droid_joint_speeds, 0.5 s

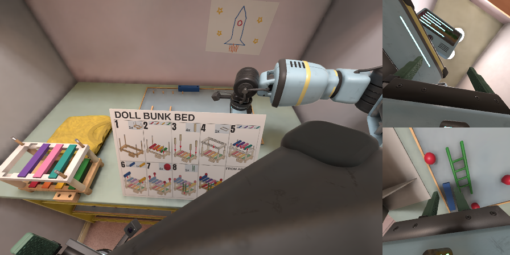R joints 97 72 -89 113 -99 80 -9, 422 -381 77, 0 0 -100, 78 -63 0, 37. L joints 1 6 -28 126 164 -72 26, 225 92 306, 0 -20 98, 77 63 13, 110. Torso joints 442. Base. Head -30 50. Camera 160 -39 550, 56 -32 -76, -50 -87 0

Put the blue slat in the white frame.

[-0.03, 0.00, -0.01, -0.01, -0.02, -0.03, -0.03, 0.66, 0.00, 0.00, 0.00, 0.00, 0.00, 0.00, 0.00, 0.00, 0.000, 0.000, 0.000, 0.000, 0.00, 0.00]
